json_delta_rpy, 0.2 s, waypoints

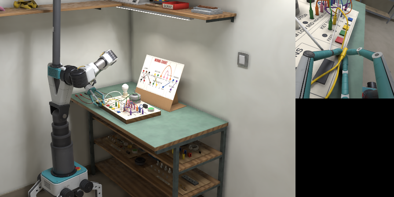R 345 -54 862, -5 -88 -47, -96 16 -21, 10, tips 0 -13 200, 8 7 199, -8 6 199. Base. Camera -1406 -2328 1935, 66 67 -34, 71 -70 0

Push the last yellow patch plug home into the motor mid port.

{"arm": {"position": {"x": 0.6, "y": -4.1, "z": 13.3}, "rotation": {"roll": 3.4, "pitch": -1.2, "yaw": -0.3}, "grip": 0.00, "thumb": {"thumb_x": 0.0, "thumb_y": 18.1, "thumb_z": -6.6}, "index": {"index_x": -17.2, "index_y": -12.0, "index_z": -8.6}, "middle": {"middle_x": 16.1, "middle_y": -10.5, "middle_z": -7.6}}, "base": {"forward": 0.1, "left": 0.1, "turn_left": 0.0}}
